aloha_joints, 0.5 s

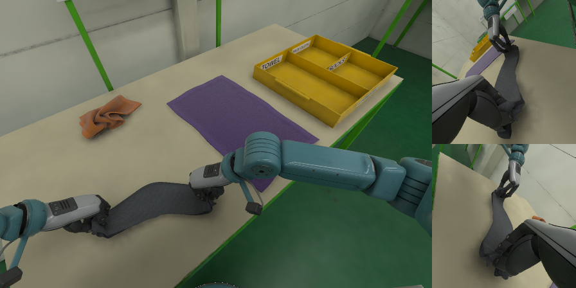R joints 55 32 -76 115 52 -56 3, 374 1 46, 1 4 -100, 27 96 4, 2, tips 15 31 124, 23 48 125, 4 48 125. L joints -13 35 10 133 59 -77 -33, 325 256 45, 2 -2 -100, -62 79 -3, 1, tips 14 -33 125, 20 -49 125, 4 -49 125. Torso joints 305. Base. Head -5 52. Camera 144 -6 553, 61 -5 -79, -8 -100 0
[-0.230, 0.611, 0.166, 2.322, 1.035, -1.343, -0.569, 0.01, 0.014, -0.033, 0.125, 0.020, -0.049, 0.125, 0.004, -0.049, 0.125, 0.963, 0.557, -1.322, 2.006, 0.911, -0.981, 0.044, 0.02, 0.015, 0.031, 0.124, 0.023, 0.048, 0.125, 0.004, 0.048, 0.125, 0.305, 0.000, 0.000, 0.000, -0.085, 0.905]

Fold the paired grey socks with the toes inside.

[-0.193, 0.616, 0.152, 2.335, 1.027, -1.393, -0.536, 0.00, 0.017, -0.053, 0.119, 0.020, -0.038, 0.120, 0.004, -0.044, 0.122, 1.042, 0.477, -1.320, 1.976, 0.987, -1.074, 0.034, 0.00, 0.017, 0.049, 0.119, 0.020, 0.038, 0.121, 0.005, 0.042, 0.122, 0.305, 0.000, 0.000, 0.000, -0.083, 0.906]
